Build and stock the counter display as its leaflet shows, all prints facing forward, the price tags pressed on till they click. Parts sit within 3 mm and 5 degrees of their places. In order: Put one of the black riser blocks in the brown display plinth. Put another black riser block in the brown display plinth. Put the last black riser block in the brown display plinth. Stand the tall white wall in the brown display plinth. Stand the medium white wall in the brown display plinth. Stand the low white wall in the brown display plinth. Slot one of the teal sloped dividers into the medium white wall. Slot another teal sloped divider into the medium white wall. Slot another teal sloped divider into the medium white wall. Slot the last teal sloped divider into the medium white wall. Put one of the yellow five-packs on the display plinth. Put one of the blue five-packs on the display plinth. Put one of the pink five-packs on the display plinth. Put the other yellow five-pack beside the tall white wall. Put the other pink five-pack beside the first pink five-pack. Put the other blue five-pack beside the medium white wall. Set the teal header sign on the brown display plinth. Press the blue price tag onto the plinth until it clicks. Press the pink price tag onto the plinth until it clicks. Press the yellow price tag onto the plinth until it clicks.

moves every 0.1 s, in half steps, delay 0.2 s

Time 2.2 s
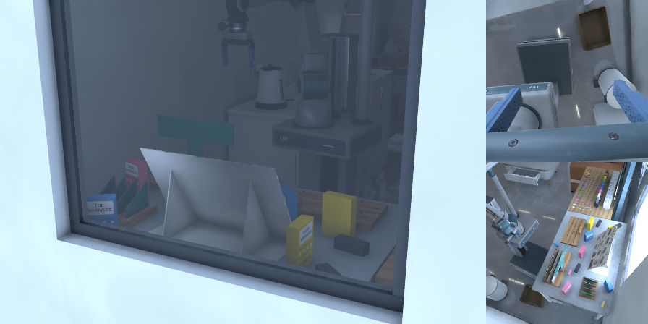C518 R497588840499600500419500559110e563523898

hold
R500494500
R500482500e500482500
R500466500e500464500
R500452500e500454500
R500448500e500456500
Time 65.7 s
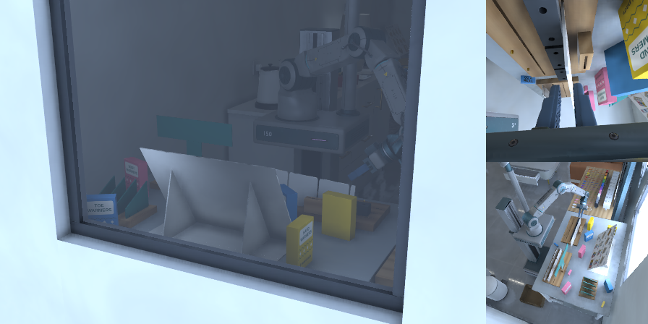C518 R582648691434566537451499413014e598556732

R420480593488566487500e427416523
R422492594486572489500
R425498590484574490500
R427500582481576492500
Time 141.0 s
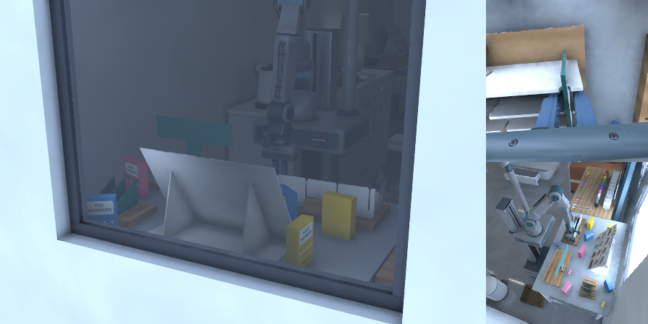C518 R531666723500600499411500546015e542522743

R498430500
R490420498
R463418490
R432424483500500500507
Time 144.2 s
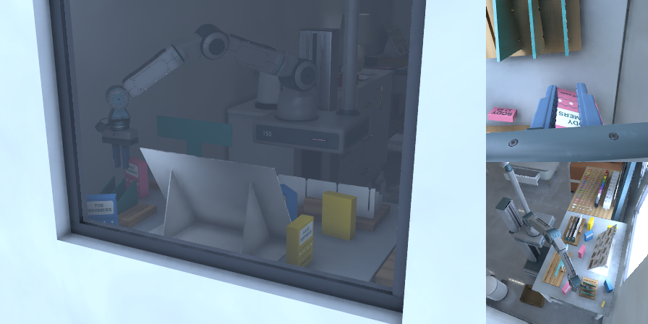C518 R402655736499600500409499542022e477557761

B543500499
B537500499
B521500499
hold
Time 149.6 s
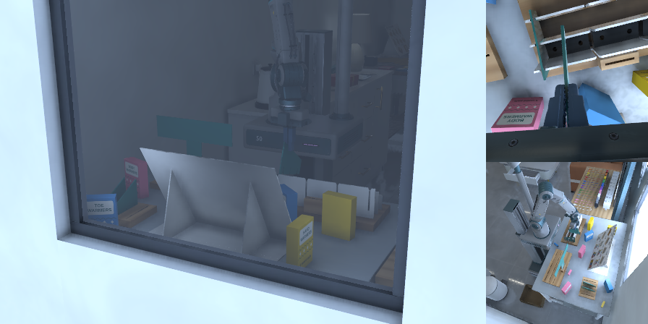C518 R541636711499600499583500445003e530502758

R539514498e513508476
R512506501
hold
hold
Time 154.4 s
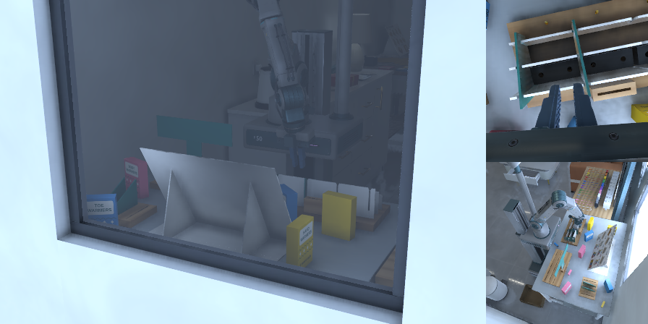C518 R542647710514597518580500440015e518514741

R377506500497574505500
R382508499498576508500
R385508500500576508500
R387508500500576508500
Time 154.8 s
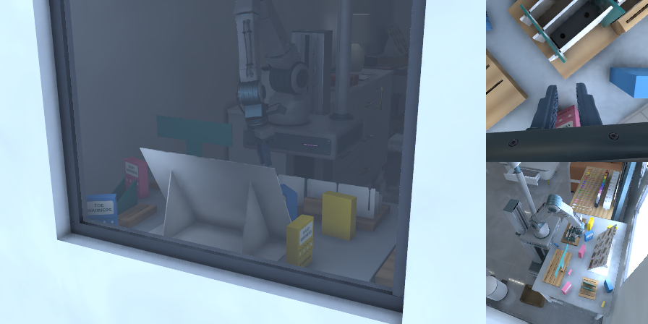C518 R516646711519598507541499409022e508513749

R389508501501576506500
R391508501501576506500
R391510501503576507500
R391508501503576507500
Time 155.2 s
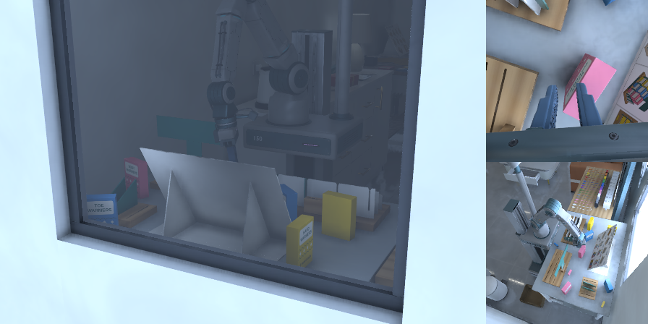C518 R492648711515599498485500401022e501514752

R391508503505576507500
R390508505505578507500
R391508503505578505500
R387508504505576503500e481534465
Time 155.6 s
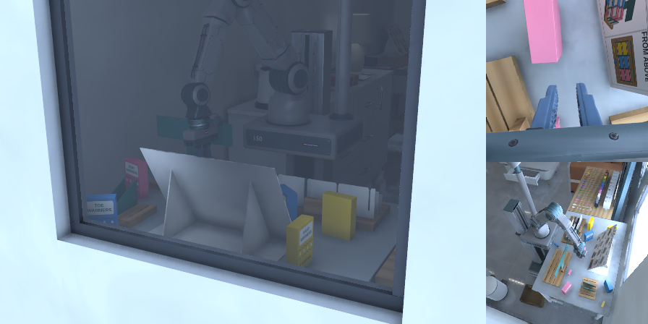C518 R468650712508599493434500425022e496518751

R382510505507576504500e478542460
R380510505507576504500e471550463
R376512506506574501500e464560466
R374512505506570501500e458570468
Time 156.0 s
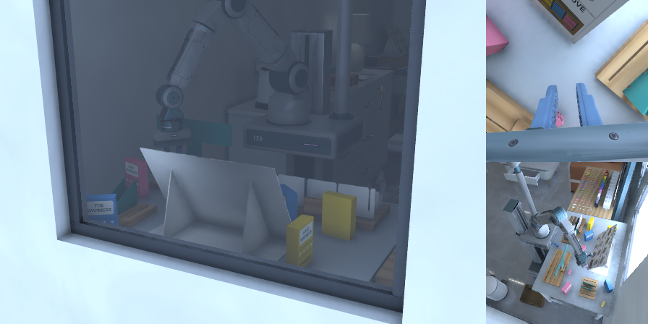C518 R444651712502600494404500473022e492526744

R374516503506564501500
R380518505504556501500
R403524505502538500500
R428526503500520500500
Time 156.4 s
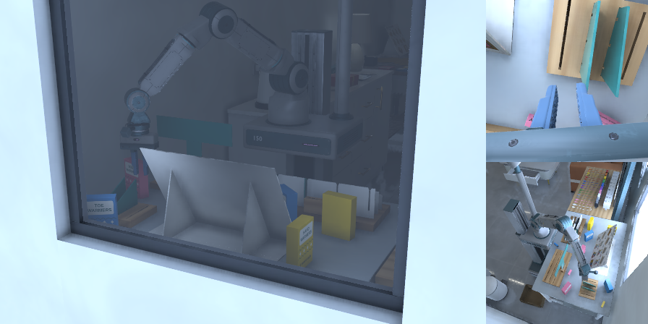C518 R418654713499600499403500524022e483540738

R463518500
R487506501
R500498500500500502500
hold
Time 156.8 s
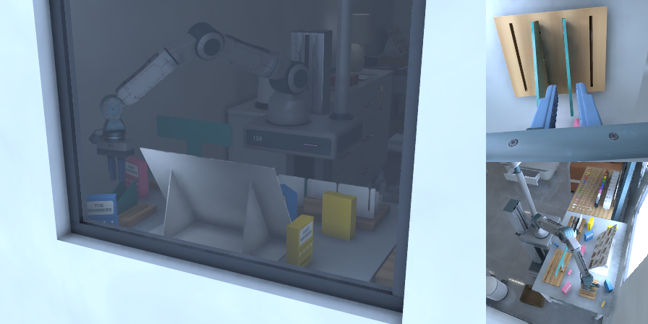C518 R402658714500600500409500542022e474554738

hold
R500518500
R502534500502500500500
R502544500
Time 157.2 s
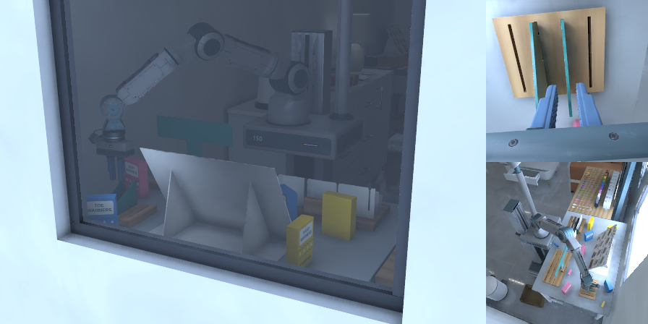C518 R402658714499600500409499542022e474554738

R500540500
R500534502
R500524500
hold
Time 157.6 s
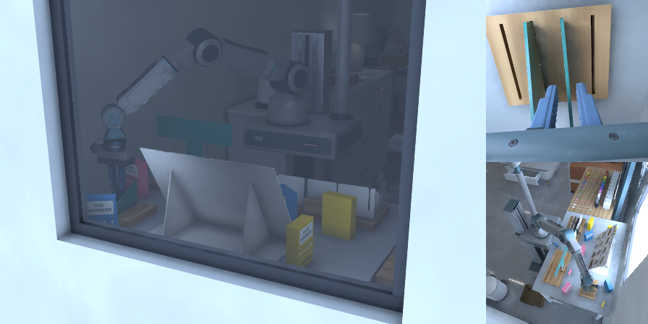C518 R402667714499600501409499542022e472559737

R500502500
hold
R500500500500500500478
R500500500
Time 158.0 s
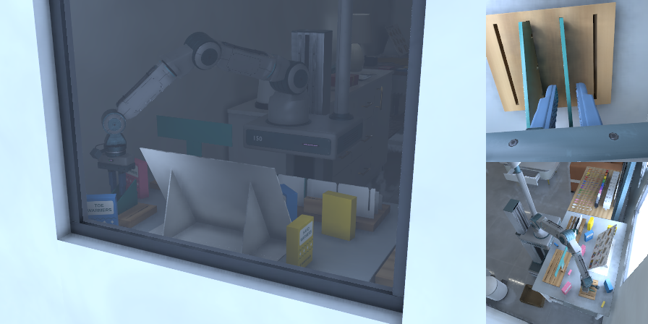C518 R402670714499600501409499542022e471561736

hold
hold
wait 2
R500476500
R500450500
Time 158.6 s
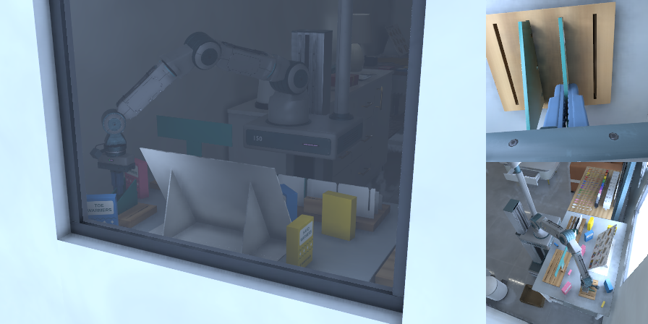C518 R402670714499600501409499542003e471561736

R504420499500494500500
R513404499500484500500
R525390497500472500500e541420511
R546386498500460498500
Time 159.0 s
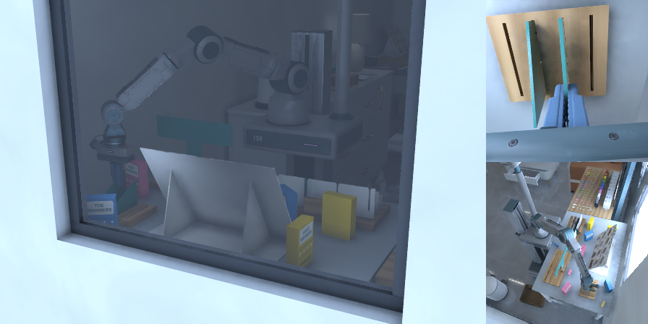C518 R402660714499600501409499541003e473555737

R569396492500450498500
R590414491500446500500
R611440489500442500500
R623462490502438498500
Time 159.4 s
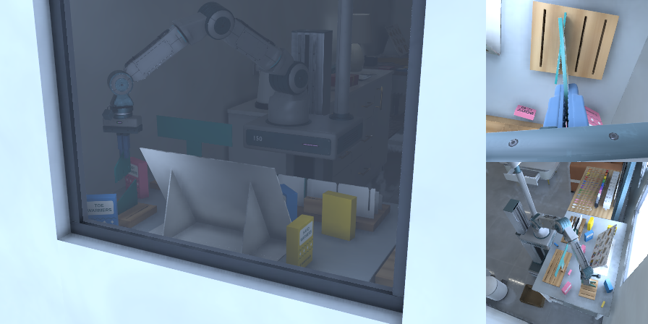C518 R411637714499600500401499515003e484536741

R627484489502436498500
R630498487500434498500
R632504488500432498500
R629504489500430498500
